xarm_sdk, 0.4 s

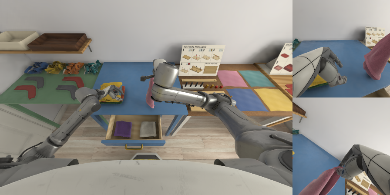R 577 -55 1112, 37 -1 -93, 93 0 37, 0, tips 17 42 133, 18 58 134, 7 48 68, -11 47 60. L 543 177 943, 0 -64 -77, -100 0 0, 19, tips 15 -26 134, 17 -75 136, 7 -47 80, -11 -44 71. Base. Head 0 54. Camera 128 1 1500, 58 0 -81, 0 -100 0
right.set_servo_cartesian([577.4, -55.4, 1112.4, 158.4, 0.3, 90.0])
right.set_gripper_position(0)
right.move_thumb(17.1, 41.6, 133.3)
right.move_index(17.8, 57.8, 134.4)
right.move_middle(7.0, 48.5, 68.1)
right.move_ring(-10.8, 47.0, 60.1)
left.set_servo_cartesian([542.8, 177.4, 942.6, -179.8, -39.9, -89.9])
left.set_gripper_position(153)
left.move_thumb(14.6, -26.2, 134.0)
left.move_index(16.6, -75.1, 135.6)
left.move_middle(6.6, -47.1, 80.2)
left.move_ring(-10.7, -43.6, 71.2)
base.move(0.0, 0.0, 0.0)
head.move(0.1, 54.0)

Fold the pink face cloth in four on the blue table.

right.set_servo_cartesian([577.4, -55.4, 1112.6, 158.4, 0.3, 90.0])
right.move_thumb(17.9, 54.9, 128.5)
right.move_index(19.6, 44.4, 128.7)
right.move_middle(7.0, 47.9, 68.3)
right.move_ring(-10.8, 47.1, 60.2)
left.set_gripper_position(156)
left.move_thumb(14.4, -26.1, 134.0)
left.move_index(16.5, -74.6, 135.6)
left.move_middle(6.5, -47.0, 79.8)
left.move_ring(-10.8, -43.9, 70.6)
base.move(0.1, 0.0, 0.0)
